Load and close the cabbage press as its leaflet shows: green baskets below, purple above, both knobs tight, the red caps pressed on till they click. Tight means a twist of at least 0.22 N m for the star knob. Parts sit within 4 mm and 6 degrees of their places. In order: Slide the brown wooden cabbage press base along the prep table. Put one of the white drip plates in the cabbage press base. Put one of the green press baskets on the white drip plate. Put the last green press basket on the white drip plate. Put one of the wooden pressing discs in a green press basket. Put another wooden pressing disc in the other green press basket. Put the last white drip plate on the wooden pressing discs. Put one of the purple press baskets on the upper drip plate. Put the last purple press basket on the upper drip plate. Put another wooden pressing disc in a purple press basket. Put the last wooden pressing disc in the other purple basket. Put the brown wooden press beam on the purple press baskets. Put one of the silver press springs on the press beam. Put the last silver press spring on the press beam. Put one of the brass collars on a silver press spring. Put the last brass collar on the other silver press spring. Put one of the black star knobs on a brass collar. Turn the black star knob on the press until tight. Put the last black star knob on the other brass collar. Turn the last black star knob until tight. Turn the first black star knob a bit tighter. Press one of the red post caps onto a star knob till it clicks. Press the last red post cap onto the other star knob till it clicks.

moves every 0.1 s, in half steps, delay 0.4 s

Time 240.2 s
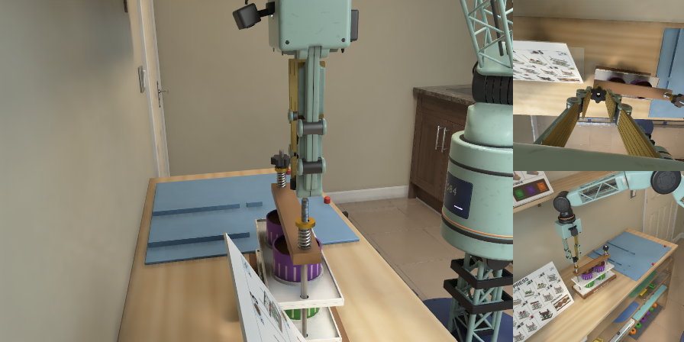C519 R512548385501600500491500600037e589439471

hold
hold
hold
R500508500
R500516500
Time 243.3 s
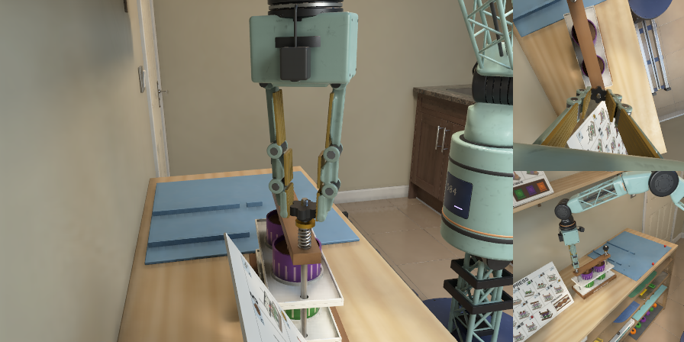C519 R512557385501600501593500464037e588442469

R502500500500500500511
hold
hold
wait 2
R500498500
hold
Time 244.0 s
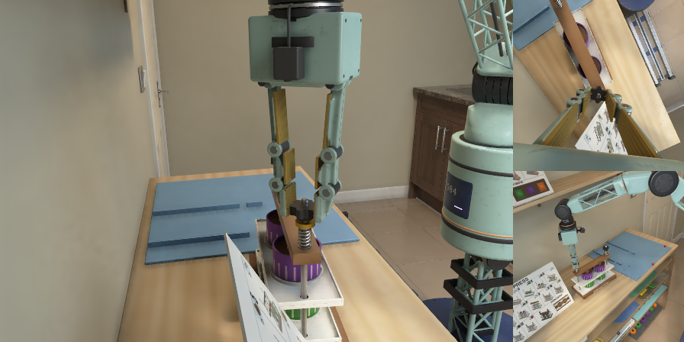C519 R512557385500600500589500454037e588442469

R500500500500496500500
R500500500500472500500
R500500500500446500500
R500500500500432500500
R500500500500426500500
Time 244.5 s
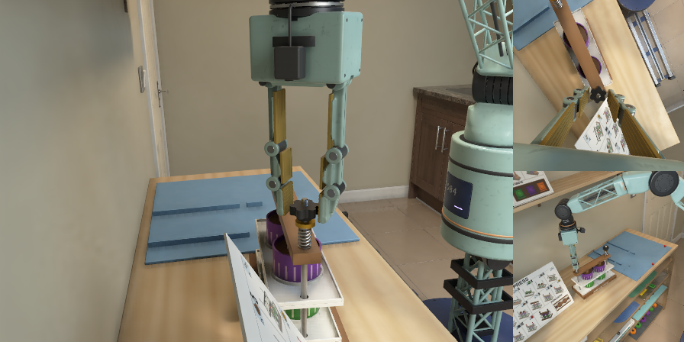C519 R512557385500600500589500454048e588442469

R500500500500422500500
R500500500500422500500
R500500500500422498500
R500500500500422498500
R498502500500422500500
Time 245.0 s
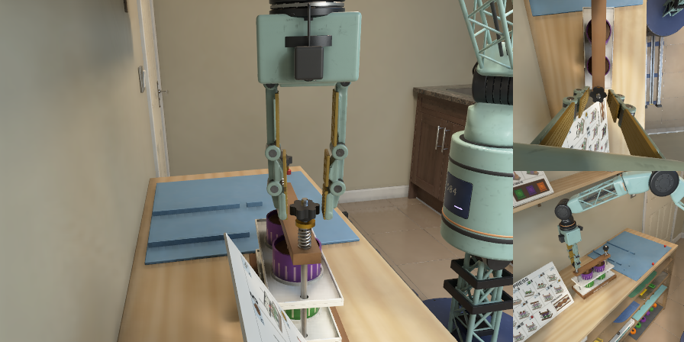C519 R512557385500600501600500503048e588441469

R500500500500424500500
R500500500500424500500
R500500500500422500500
R500498500500422500500
R500500500500422498500
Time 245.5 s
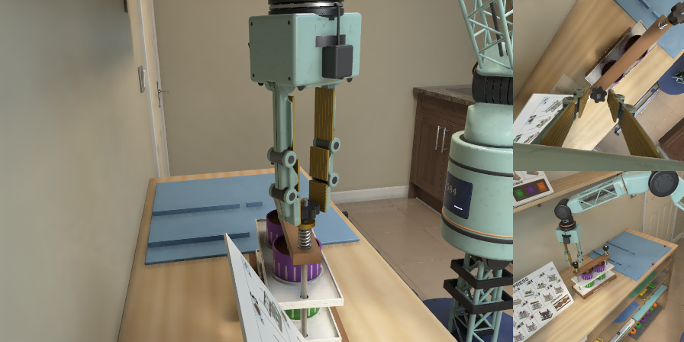C519 R512557385500600501570499571048e588442469

R500500500500422498500
R500500500500424500500
R502500500498424500500
R500500500500422500500
R498500500500422500500
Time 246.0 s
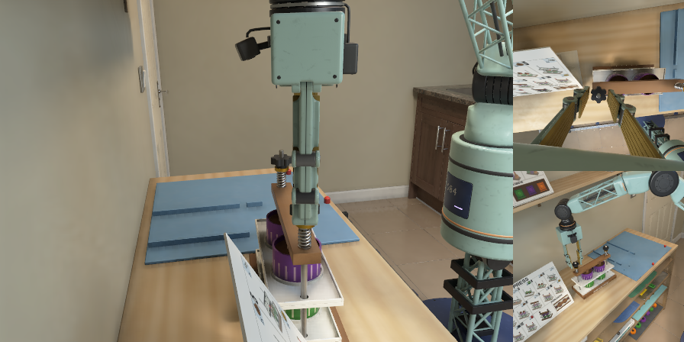C519 R512557385500600501501499600048e588442469

R500500500500422498500
R500500502500422500500
R500500500500422500500
R502498500500422500500
R500502500500424500500
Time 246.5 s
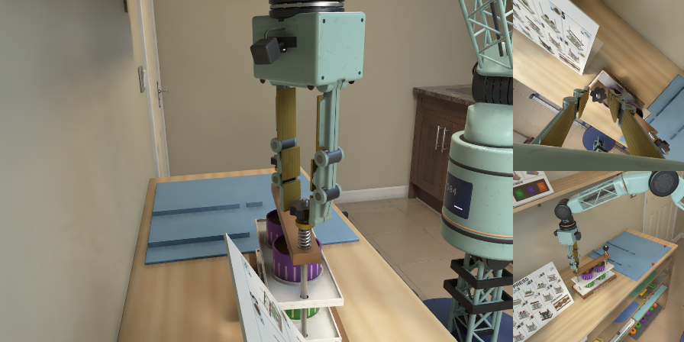C519 R512557385500600501432500574048e588442469

R500502500500424498500
R500500500500422498500
R500500500500422500500
R500498500498422500500
R500498500498422500500
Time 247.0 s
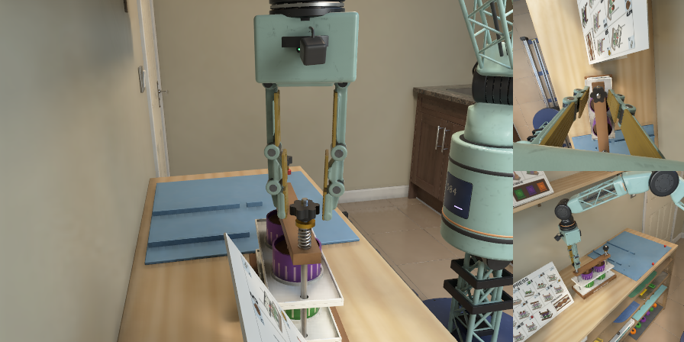C519 R512557385500600501400500507048e588441469

R498500500500424500500
R500500500500424500500
R500502500500422500500
R500500500500422500500
R500500498500428500500
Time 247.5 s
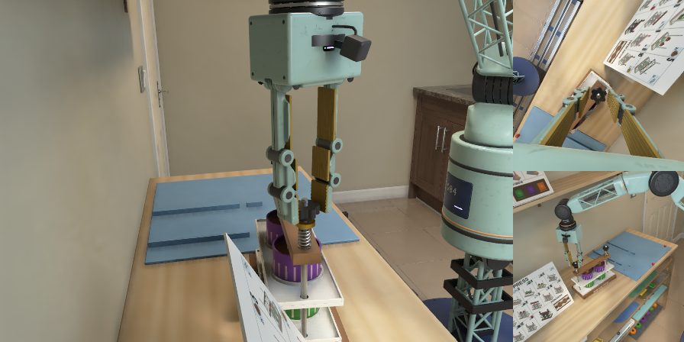C519 R512557385501600500423501436048e588441469

R500500500500436500500
R500500500500460500500
R500498500500486500500
R500500500
hold
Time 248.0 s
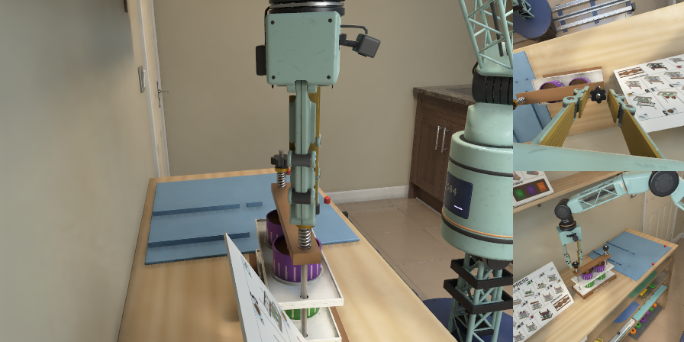C519 R512557385500600501487501401048e588442469

R500500500500500500483
hold
hold
hold
hold
hold
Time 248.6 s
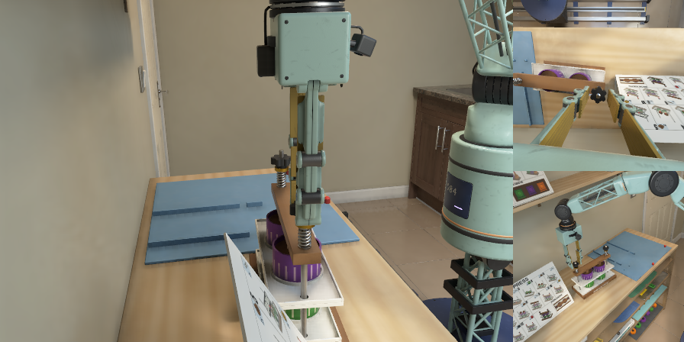C519 R512557385500600501506501400048e588442469

R500500500500510500500
R500500500500536500500
R500500500500558500500
R500500500500570500500
R500500500500576500500
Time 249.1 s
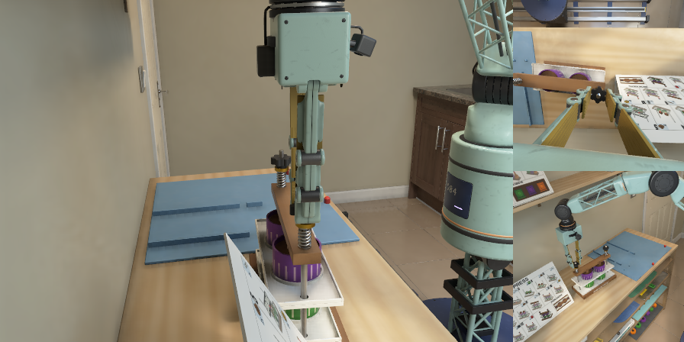C519 R512557385500600501504501400037e588442469

R500500500500578500500
R500500500500578500500
R500500500500578500500
R500500500500578500500
R502500500500578502500
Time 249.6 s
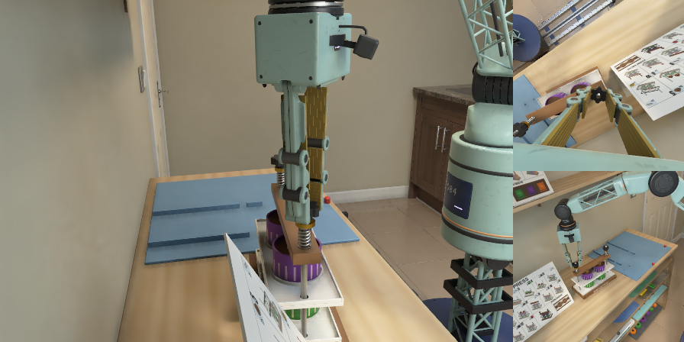C519 R512557385501600501446501416037e588442469

R502500500502578502500
R500500500502578500500
R500500500500576500500
R500500500500578500500
R502500500500578500500
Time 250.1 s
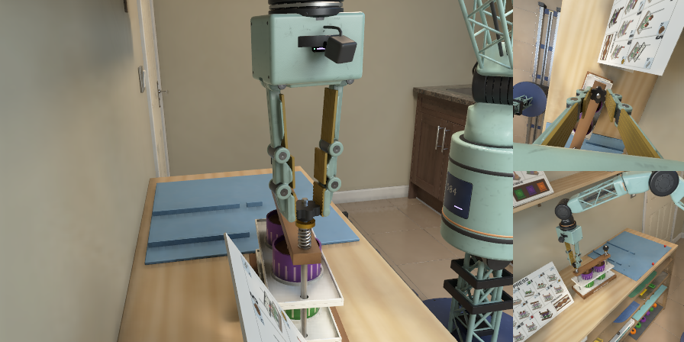C519 R512557385500600500403500477037e588441469

R502500500500578500500
R500500500500578500500
R500500500502578500500
R500500500502578500500
R502500500500578500500
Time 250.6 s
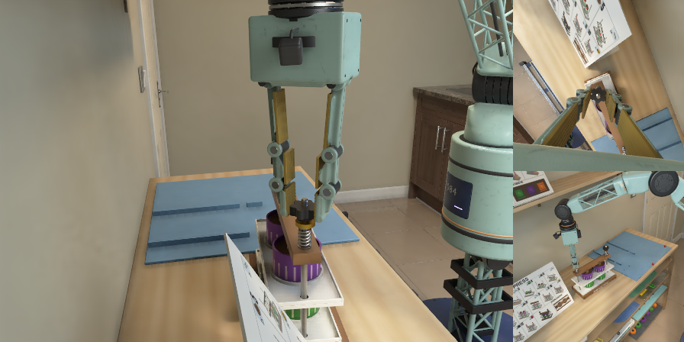C519 R512557385500600500413500550037e588442469

R502500500500578502500
R502500500502578500500
R500500500502578500500
R500500500502576500500
R502500500502576500500
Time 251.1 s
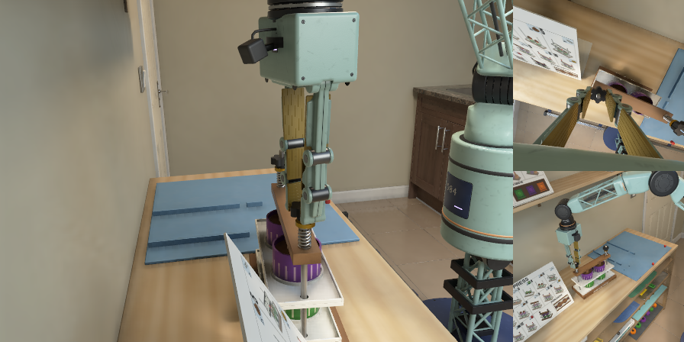C519 R512557385500600500472500596037e588442469

R502500500502578500500
R502500500502578500500
R500500500502578500500
R500500500500578500500
R500500500500578500500
